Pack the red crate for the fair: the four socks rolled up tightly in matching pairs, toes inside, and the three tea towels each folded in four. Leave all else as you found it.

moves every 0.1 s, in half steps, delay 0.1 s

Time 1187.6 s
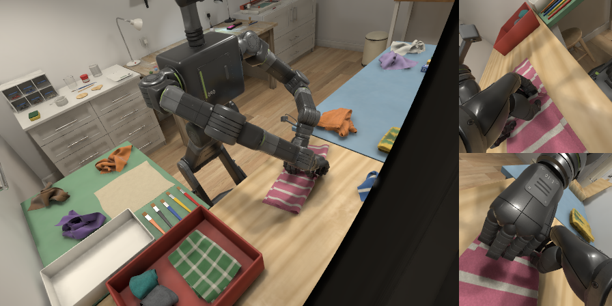C540 R545703436504600504566494575005t517543619i521562623m505566623r487567622l473568609e473605401 L526703450496600495563507577006t516458619i521439623m504435624r487435622l473433609e550656546

Rt500504499i499495499m500496500r500497500l500497500e487518490 L501504503499500502500t500494499i500506499r500503500l500503500
R495504497501500498500t500505499i500494499r500497500l500497500 L499506502499500502500t501493497i500508498m500503499r500503500l500503500
R497504498503500499500t501505499m500497500 L499506502499500502500t501492497m500504499r500503500l500503500
R497504498504500498500t501506499i500493499m500496500r500497500l500498500 L499506502499500502500i500509498l500503500
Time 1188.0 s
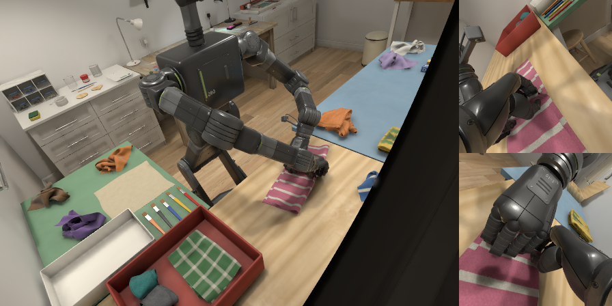C540 R545703436506600506566492575002t516545619i521560623m504563623r487562622l473564609e471607399 L527703450494600493563509577003t516457620i521439624m504438624r488439622l473437609e550656547

Rt501507498i499492498l500498500e491520492 L501506503499500502500
R496506500502500497500m500496499r501497500l500498500 L500506504499500502500t501491497i499509498r500501500
Rt501508497i499491497m500495499r501497500l500497500 L498506503497500501500i499510497m500503499r500501500l500501500
R497506498503500499500 Lt501490496r500502500
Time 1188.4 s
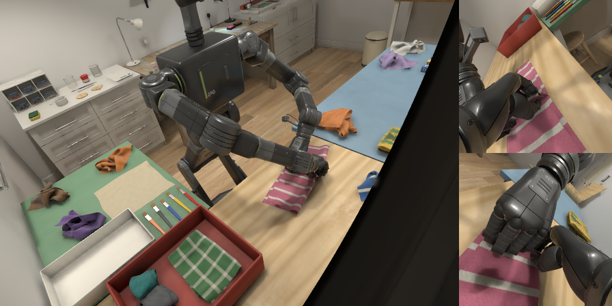C540 R545703436508599508566489575000t516545620i521560624m504561624r487560622l472561609e469610397 L527703450493599491563512577002t517457620i521440624m504439624r488441622l473440609e550656548

Lm500504499l500502500
Rt501509496i500490497
Rm500495498r500499500l500499500 Lt501489496i500511497
Lr500501500
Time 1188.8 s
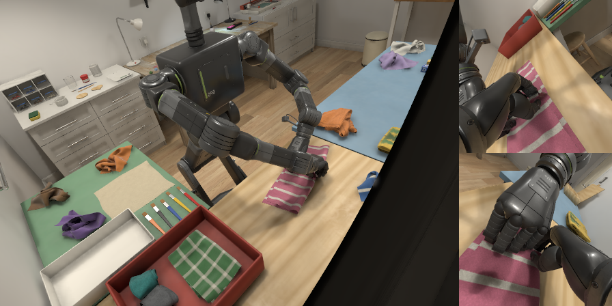C540 R545703436509599509565487574000t516545620i521560625m504560624r488557622l472558609e468611397 L526703450493599489563513577002t517457621i521440625m504440624r488443622l473442609e549656548

Lm501504499
R496504500 L501504503
R496500500 L501500503i499512496r500501500l500501500
R497494498r500499500 L499496502t501488495
R497490498 L499492502r500501500
R497480501 L497482501m500504499
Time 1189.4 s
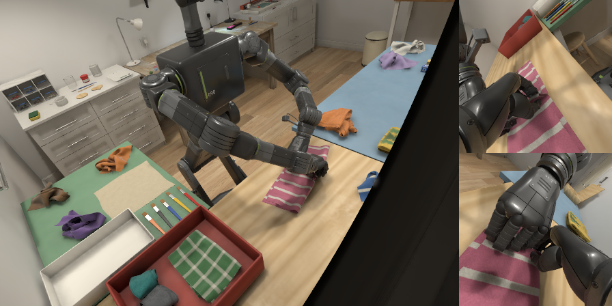C540 R544702436508599509566488574000t516545620i521560625m504560624r488556622l472558609e468610396 L527702450492599490563512577001t516457621i520440625m504441624r487444622l473442609e550656549

R497472501i499490497m500495499 L497472501
R497466501 L497466501r500501500
R497462501t501510496l500499500 L497460501t501487495i500512496m500504498l500501500
R498470499t501511496i500489496m500495498r500499500 L497468501
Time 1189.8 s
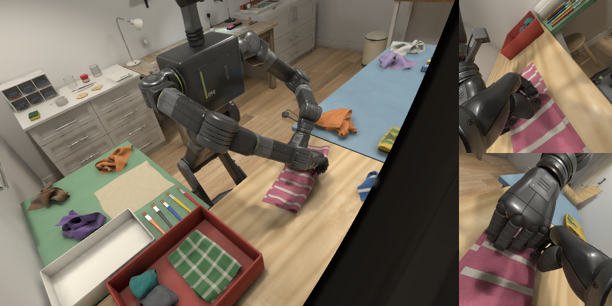C540 R544697436508599509566488574000t516545620i520559625m504559625r488556622l472558609e468606395 L527697451493599490563512577001t516457621i520440625m504442624r487445622l473443609e551655549

R498484499
Rl500499500 Li500513496m500504499r500501500
R497498501t501512495i500488496r500499500
Rm501494498 Ll499501500
Ri499488496l500499500 Lt501486494i499513495m500505498r500501500
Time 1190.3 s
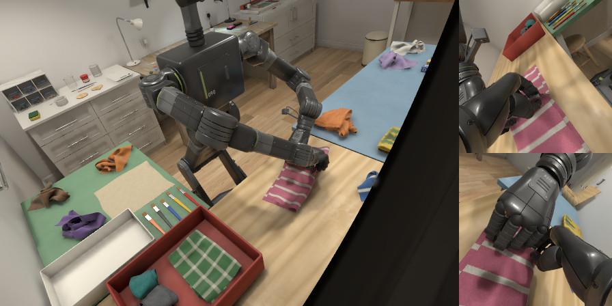C540 R544694436508599509566488574000t516545621i521559625m504559625r488555622l472557609e467602395 L527694451493599490563512577001t517457622i522441626m504442625r487446622l473443609e552654549

Rr500499500
Ll500501500
R496488500t501513495 L497488501
R496476500 L497476501
R498462499500502500500 L498462499500500500500
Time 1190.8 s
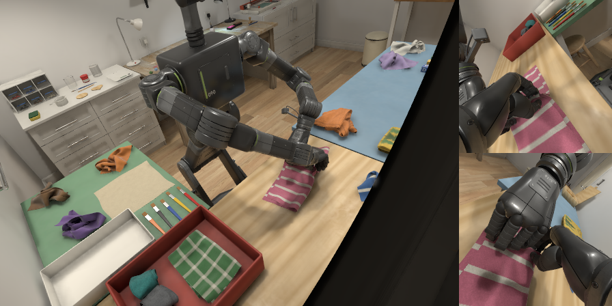C540 R544693436508599509565488575000t516545621i521559625m504559625r488554622l472556609e467602395 L527693451493599490563512577001t517457622i522441626m504442625r487446622l472445609e552654549

R498452499500504500500i499487495m500493497r500499500l500499500 L498452499
R497444498500504500500 L497444501
R497440498500504500500 L496440500500502500500
R497438498500504500500 L497438501
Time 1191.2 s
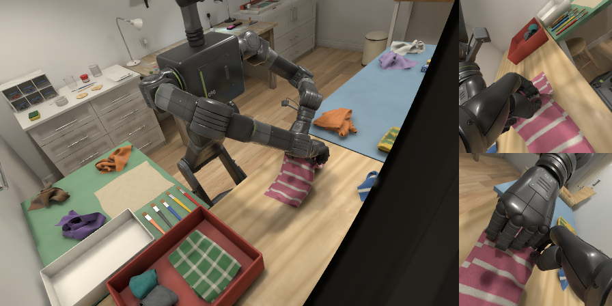C540 R544682436508599509567488573000t516545621i520560625m504559625r488553622l472555609e466593394 L527682451493599490563512577000t517457622i522441626m504443625r487446622l472445609e555651548

R495436497500506500500 L497438501500502500500
R493436496501506498500 L496436500499504502500
R493436496502506497500 L496436500498504503500
R491436495504508498500 L496436500498504503500
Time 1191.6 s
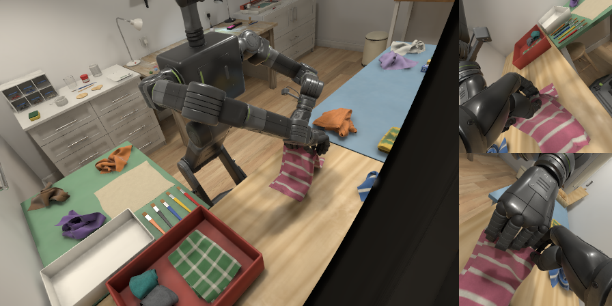C540 R543669435509599509570487570000t516545621i520560625m504559625r488553622l472555609e463582393 L527669451492599490565513575000t517457622i522441626m504443625r487446622l472445609e559647545

R488436493504510498500 L494438499498504503500
R486440492502508497500 L492438498496504502500
R485440491502508497500 L490438497496506502500
R482442487505510496500 L490442494498506503500
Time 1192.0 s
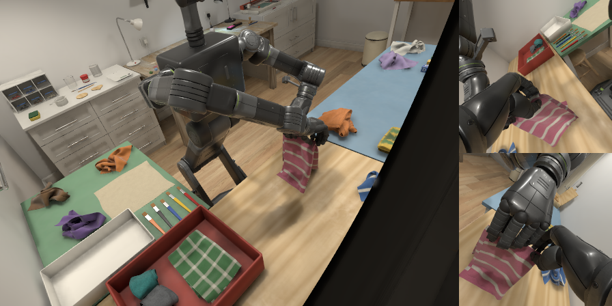C540 R542656434512599510574484565000t516545621i520560625m504559625r488553622l472555609e458572392 L526656450489599487567517573000t517457622i522441626m504443625r487446622l472445609e562644541

R480446483503514495500 L491446492498508503500
R475450480503516495500 L487448490495508504500
R470450477503516495500 L484450488495508504500
R468454476505516496500 L481454484495508504500
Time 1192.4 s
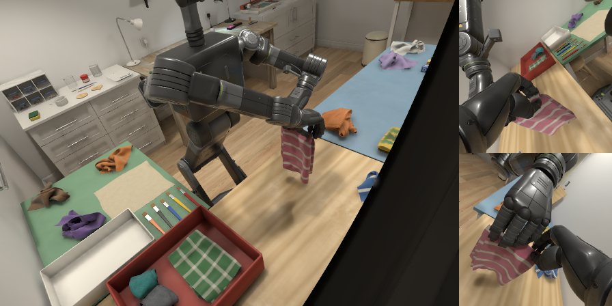C540 R537645430517598511580480557000t516545621i520560625m504559625r488553622l472555609e449563391 L524645448485598486570520569000t517457622i522441626m504443625r487446622l472445609e564641535

R468460476505514496500 L481462484497508505500
R471470478502512497500 L485470486498506503500
R478478482501508498500 L487478490497506501500
R489488491500504500500 L491486495
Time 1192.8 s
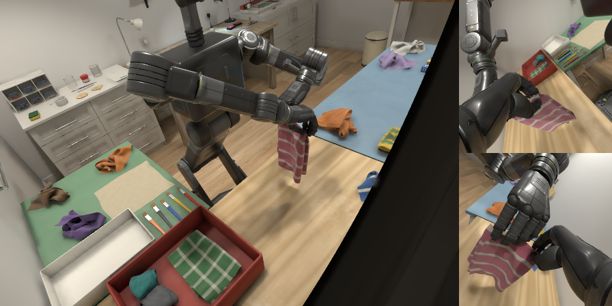C540 R532638425521597512584476548000t516545621i520560625m504559625r488553622l472555609e439557389 L521638445482597484573524564000t517457622i522441626m504443625r487446622l472445609e565639528

R495494497500502500500
hold
hold
R499498502
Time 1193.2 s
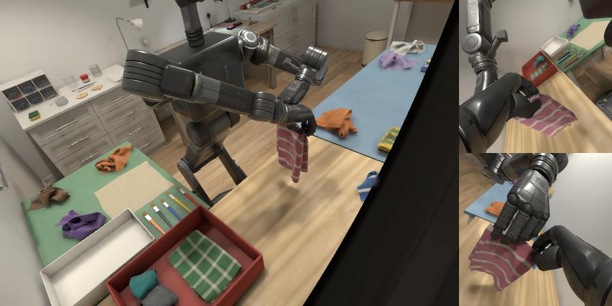C540 R531637424521597512585476547000t516545621i520560625m504559625r488553622l472555609e437556389 L520637444482597484574524563000t517457622i522441626m504443625r487446622l472445609e566638526

hold
hold
hold
hold
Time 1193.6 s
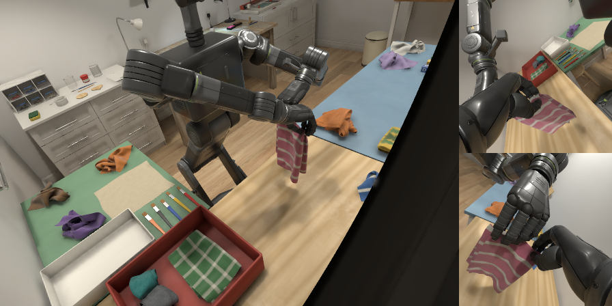C540 R531637424521597512585476547000t516545621i520560625m504559625r488553622l472555609e437556389 L520637444482597484574524563000t517457622i522441626m504443625r487446622l472445609e566638526

hold
hold
hold
hold
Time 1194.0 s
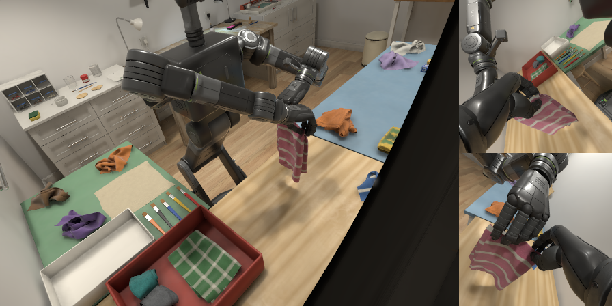C540 R531637424521597512585476547000t516545621i520560625m504559625r488553622l472555609e437556389 L520637444482597484574524563000t517457622i522441626m504443625r487446622l472445609e566638526

hold
hold
hold
hold
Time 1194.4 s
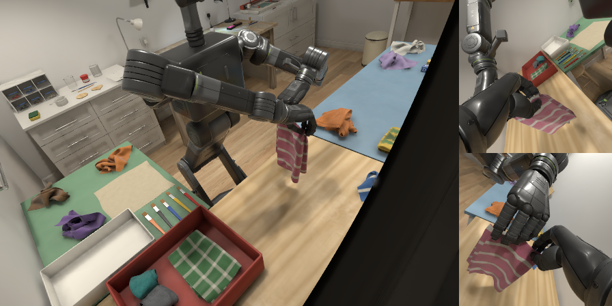C540 R531637424521597512585476547000t516545621i520560625m504559625r488553622l472555609e437556389 L520637444482597484574524563000t517457622i522441626m504443625r487446622l472445609e566638526

hold
hold
hold
hold
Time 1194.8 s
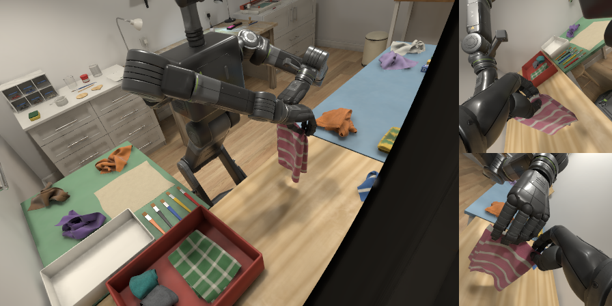C540 R531637424521597512585476547000t516545621i520560625m504559625r488553622l472555609e437556389 L520637444482597484574524563000t517457622i522441626m504443625r487446622l472445609e566638526

hold
hold
hold
hold
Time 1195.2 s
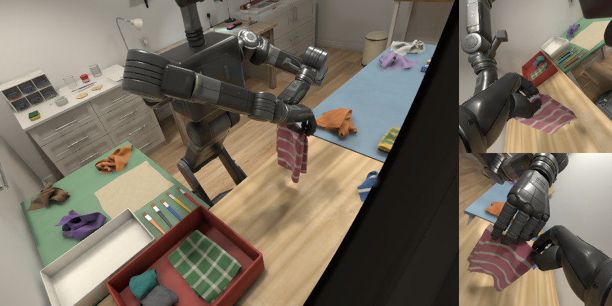C540 R531637424521597512585476547000t516545621i520560625m504559625r488553622l472555609e437556389 L520637444482597484574524563000t517457622i522441626m504443625r487446622l472445609e566638526

hold
hold
hold
B500500496
B500500487
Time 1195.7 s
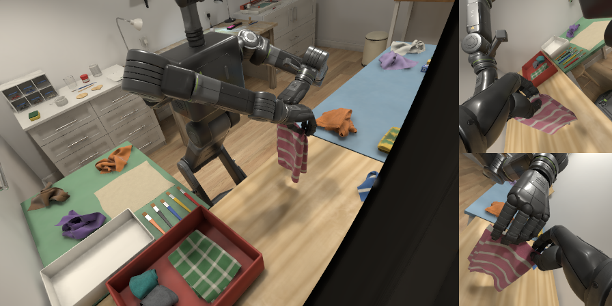C540 R531637424521597512585476547000t516545621i520560625m504559625r488553622l472555609e437556389 L520637444482597484574524563000t517457622i522441626m504443625r487446622l472445609e566638526

B500500474
B500500460
B500500448
B500500439
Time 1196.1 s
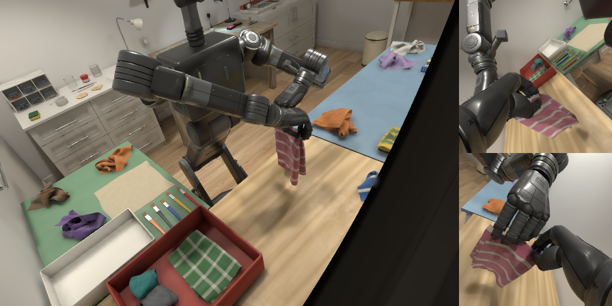C540 R526637419522597510588476541000t516545621i520560625m504559625r488553622l472555609e429556391 L516637440481597485578524558000t517457622i522441626m504443625r487446622l472445609e567638518

B500500432
B500500427
B500500425
B500500426
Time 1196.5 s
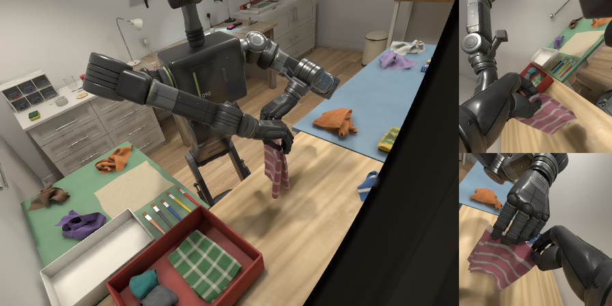C540 R508637406523597505594476522000t515545621i520560625m504559625r488553622l472555609e408556398 L504637428478597489588524541000t517457622i522441626m504443624r487446622l472445609e569638495

B500500429
B500500434
B500500441
B500500452
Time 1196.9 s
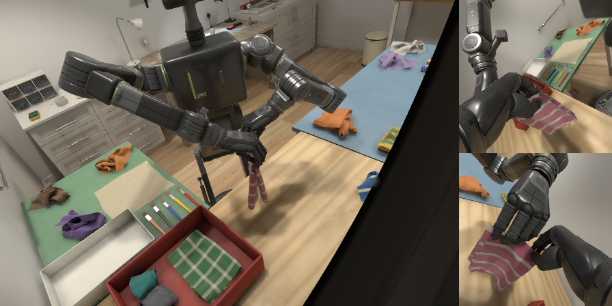C540 R488637396524597500597476502000t515545621i520560625m504559625r488553622l472555609e388556409 L488637418477597494595524521000t518457622i522441626m504443624r487446622l472445609e566638470

B500500463
B500500476
hold
hold
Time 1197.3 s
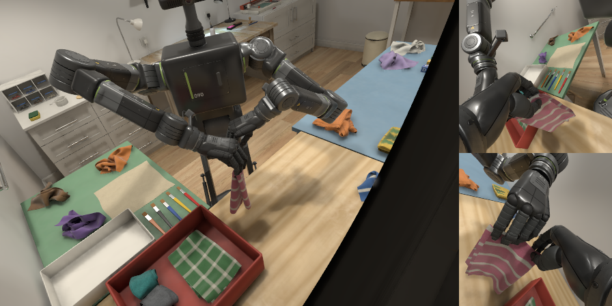C540 R475637392524597498597476490000t515545621i520559625m504559625r488553622l472555609e378556417 L478637415476597497597524510000t518457622i522441626m504443624r487446622l472445609e562638456

hold
hold
hold
hold
